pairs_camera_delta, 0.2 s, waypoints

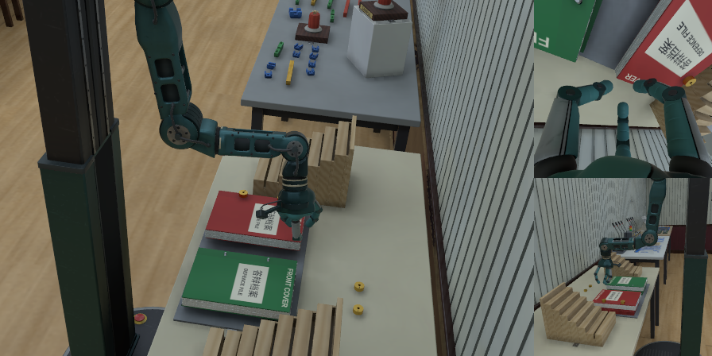R 82 124 1671, 11 61 78, 9 -79 60, 36, tips 0 -26 152, 23 13 152, -23 13 152. Base. Camera 1900, 6 -82 -57

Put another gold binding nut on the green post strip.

position x=+16 y=+15 z=-17 rotation rx=-3.7 ry=-15.0 rz=-12.1 grip=+1 index index_x=+0 index_y=+0 index_z=+0 middle middle_x=-1 middle_y=+0 middle_z=+0 | base forward=+0 left=+0 turn_left=+0.0
